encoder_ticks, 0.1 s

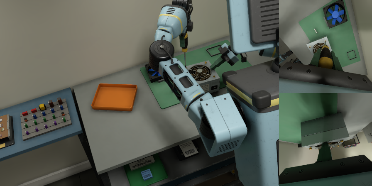R joints 82 24 -63 83 97 -58 -47, 553 21 113, 3 80 -60, -100 3 0, 0. L joints 127 19 -94 61 -78 97 95, 613 152 270, 0 -1 -100, 81 -59 0, 31. Torso joints 441. Base. Camera -572 575 1235, 69 -10 -71, -26 -96 -13
2978,2320,1333,2988,3146,1393,1514,0,3491,2267,976,2737,1159,3150,3133,31,441,0,0,2048

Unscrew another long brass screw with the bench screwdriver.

2977,2318,1327,2982,3141,1390,1514,0,3481,2264,997,2731,1141,3157,2803,0,441,0,0,2048
